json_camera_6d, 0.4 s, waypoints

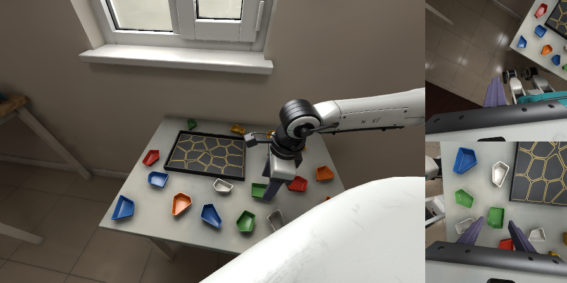R 169 135 503, 0 69 72, 21 -70 68, 72. L -382 131 145, 0 69 72, 88 -34 32, 0. Base. Head -28 46. Camera 517, 0 -70 -72
{"right": {"position": [0.169, 0.135, 0.503], "rotation": [-0.978, -0.152, 0.145, 0.210, -0.704, 0.679], "gripper": 0.072}, "left": {"position": [-0.382, 0.131, 0.145], "rotation": [-0.468, -0.635, 0.615, 0.884, -0.337, 0.324], "gripper": 0.000}, "base": [0.000, 0.000, 0.000], "head": [-0.486, 0.801]}

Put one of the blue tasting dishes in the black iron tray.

{"right": {"position": [0.095, 0.122, 0.504], "rotation": [-0.974, -0.163, 0.159, 0.227, -0.696, 0.681], "gripper": 0.026}, "left": {"position": [-0.382, 0.131, 0.145], "rotation": [-0.468, -0.635, 0.615, 0.884, -0.338, 0.324], "gripper": 0.000}, "base": [0.000, 0.000, 0.000], "head": [-0.486, 0.801]}
